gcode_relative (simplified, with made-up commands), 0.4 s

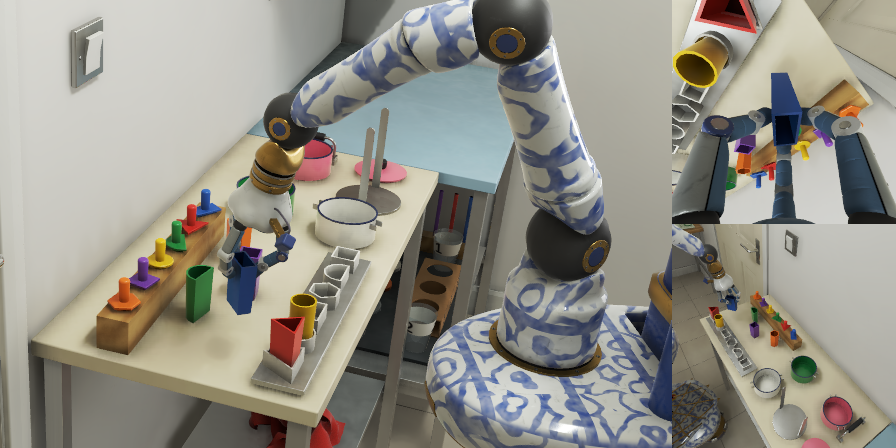R 486 -141 142, 20 -17 -96, 95 -19 23, 25, tips 0 -21 146, 18 11 146, -17 10 146. Base. Camera 612 1194 885, -17 -88 -44, -98 14 10

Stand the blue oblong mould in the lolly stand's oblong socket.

G91 G1 X-90.0 Y-38.8 Z19.6 A-0.8 B0.3 C-27.8 S9.8
